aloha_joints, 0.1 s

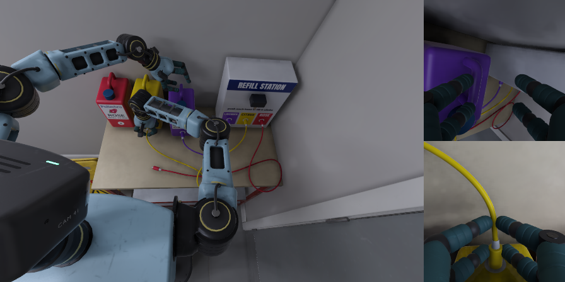R joints 72 11 -90 72 -105 77 156, 501 11 49, 2 8 -100, 6 99 9, 2, tips 19 -9 128, 19 9 128, -19 14 130, -19 -12 130. L joints 109 -3 -118 53 -35 45 -37, 598 -144 275, 18 -61 -77, 22 -74 64, 44, tips 19 30 131, 19 -30 131, -19 -30 131, -19 30 131. Torso joints 702. Base. Camera 55 -185 841, 45 -11 -89, -3 -99 11
[1.895, -0.046, -2.061, 0.921, -0.604, 0.790, -0.644, 0.39, 0.019, 0.030, 0.131, 0.019, -0.030, 0.131, -0.019, -0.030, 0.131, -0.019, 0.030, 0.131, 1.250, 0.192, -1.565, 1.264, -1.839, 1.338, 2.724, 0.02, 0.019, -0.009, 0.128, 0.019, 0.009, 0.128, -0.019, 0.014, 0.130, -0.019, -0.012, 0.130, 0.702, 0.000, 0.000, 0.000]

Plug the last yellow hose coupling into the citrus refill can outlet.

[1.900, -0.043, -2.063, 0.931, -0.605, 0.785, -0.640, 0.39, 0.019, 0.030, 0.131, 0.019, -0.030, 0.131, -0.019, -0.030, 0.131, -0.019, 0.030, 0.131, 1.251, 0.197, -1.566, 1.276, -1.841, 1.340, 2.734, 0.00, 0.019, 0.004, 0.121, 0.019, -0.012, 0.115, -0.019, -0.013, 0.115, -0.019, 0.013, 0.115, 0.702, 0.000, 0.000, 0.000]
